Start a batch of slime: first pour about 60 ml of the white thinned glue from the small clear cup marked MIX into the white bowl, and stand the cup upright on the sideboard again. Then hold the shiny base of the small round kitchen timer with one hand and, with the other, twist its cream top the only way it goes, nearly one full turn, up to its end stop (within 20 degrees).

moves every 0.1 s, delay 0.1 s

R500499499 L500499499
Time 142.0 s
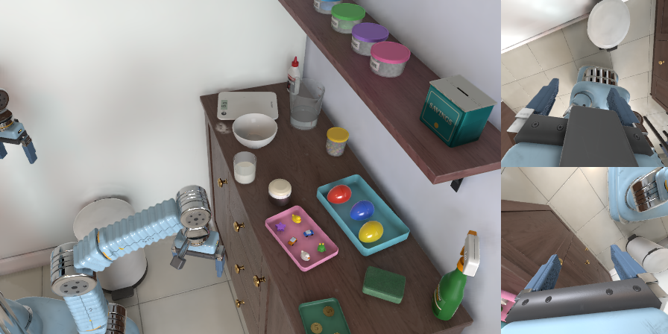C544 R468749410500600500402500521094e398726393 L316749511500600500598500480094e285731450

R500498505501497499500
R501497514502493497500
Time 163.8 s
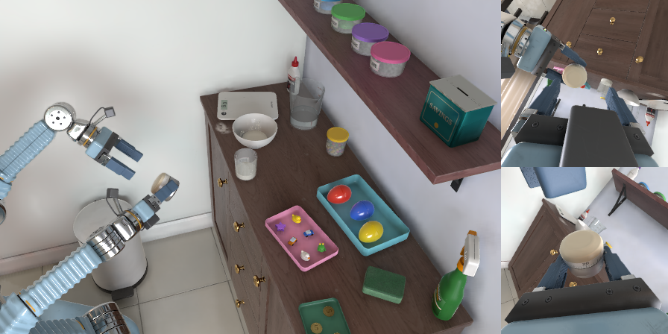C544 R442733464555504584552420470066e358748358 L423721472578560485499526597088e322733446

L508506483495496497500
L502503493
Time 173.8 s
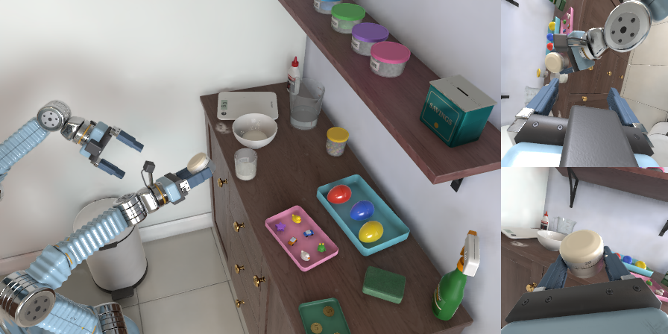C544 R470726479584490554545457422066e374732378 L418719476581556485442579480094e313735458

R547504504519526516500
R549513498517526518500
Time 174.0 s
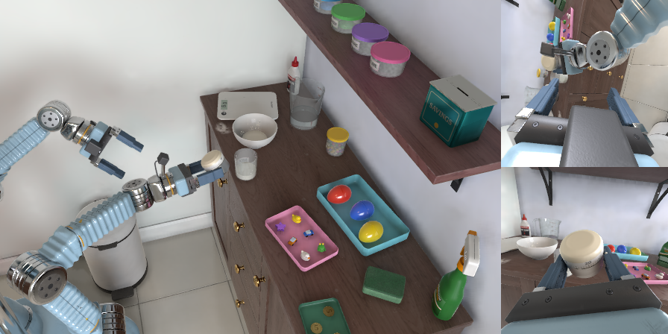C544 R479726480593494537534473410066e378728389 L418719476581556485442579480094e313735458

R550521492514526519500e552494537
R553530490511521521500e560499527
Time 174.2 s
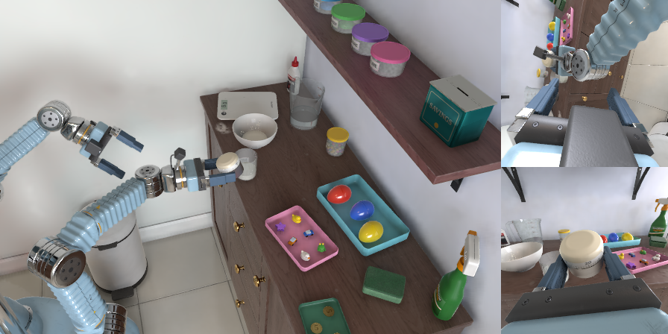C544 R489730480598503519519487403066e387726398 L418719476581556485442579480094e313735458

R555535492508514521500e568504516
R556537494505507519500
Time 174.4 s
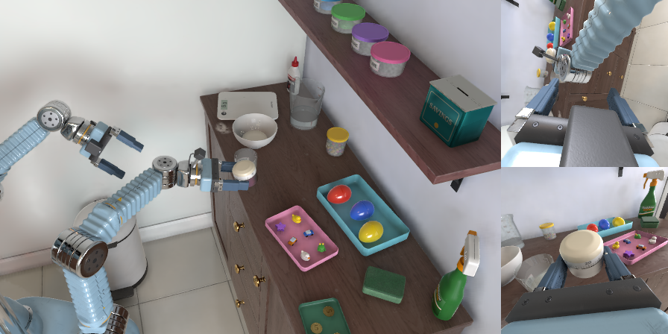C544 R500736478598518505506496400066e399725405 L418719476581556485442579480094e313735458

R552534497503502514500
R541525499502500507500
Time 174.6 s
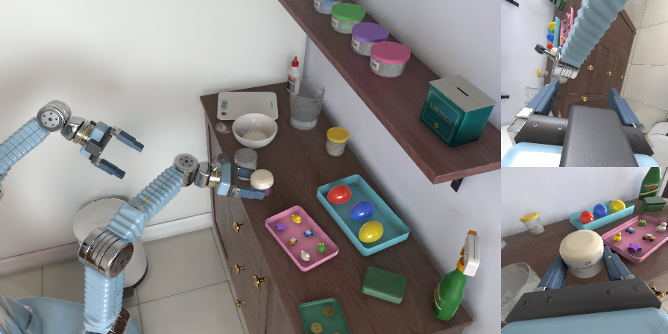C544 R512744477595531502502499400066e413727406 L418719476581556485442579480094e312735458

R527514499
R512506500 L498498499
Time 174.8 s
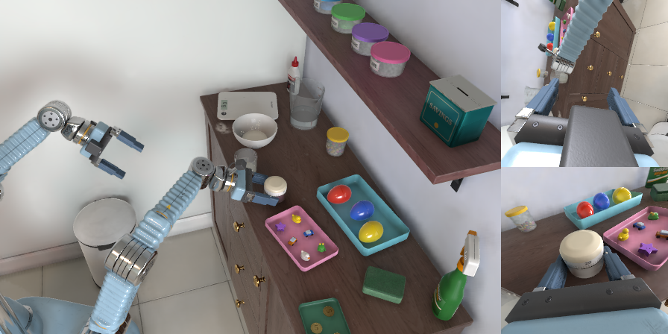C544 R520750477594535502502500400066e428731404 L418719476581557485442579480094e312735458

R503502500500500499516
R499499500
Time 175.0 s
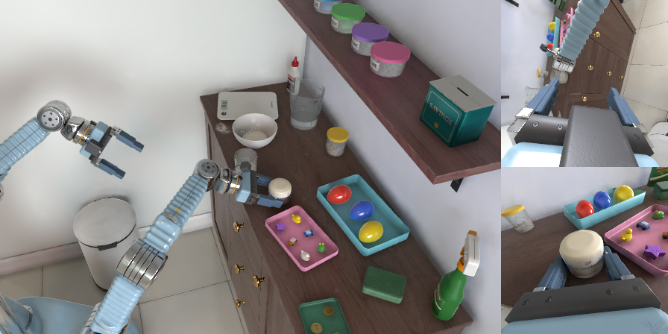C544 R522751477594534502502500400066e434734403 L418719476581557485442579480094e312735458

hold
hold
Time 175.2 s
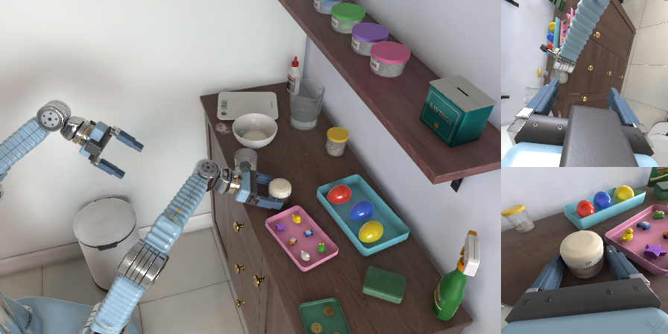C544 R522751477594534502502500400082e434734403 L418719476581556485442579480094e312735458

R499499499
hold
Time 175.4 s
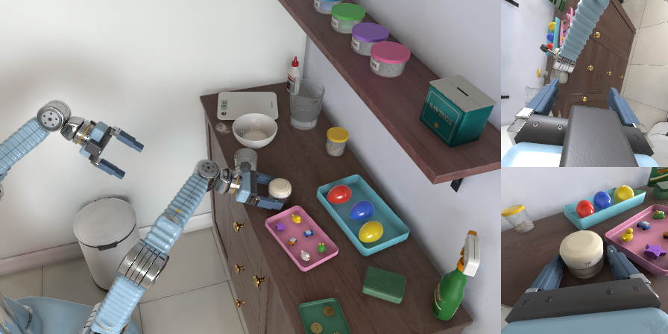C544 R522751477594534502502500400082e435734403 L418719476581557485441578480094e312735458

hold
hold
